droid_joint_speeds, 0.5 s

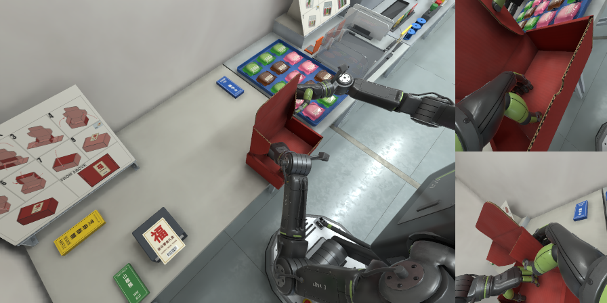R joints 33 39 -40 81 129 -44 0, 519 -91 950, -24 95 -17, 97 25 1, 32, tips 13 22 124, 21 69 125, 4 69 124, -12 71 122, -28 68 110. L joints 17 13 -40 108 11 -76 18, 430 16 798, 0 -1 -100, -88 47 -1, 56, tips 15 -12 125, 21 -83 125, 4 -82 126, -13 -83 122, -27 -85 109. Torso joints 435. Base. Camera 249 422 1597, 37 -31 -87, -64 -77 0

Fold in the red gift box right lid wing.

[-0.05, 0.02, -0.04, 0.16, -0.11, 0.31, 0.14, 0.82, 0.002, 0.013, -0.003, 0.000, -0.008, 0.001, 0.000, -0.008, 0.001, 0.000, -0.002, 0.000, 0.000, -0.005, 0.000, 0.00, 0.00, 0.00, 0.01, 0.00, 0.00, 0.00, 0.36, 0.000, 0.000, 0.000, 0.000, 0.000, 0.000, 0.000, 0.000, 0.000, 0.000, 0.000, 0.000, 0.000, 0.000, 0.000, 0.000, 0.000, 0.000, 0.000]
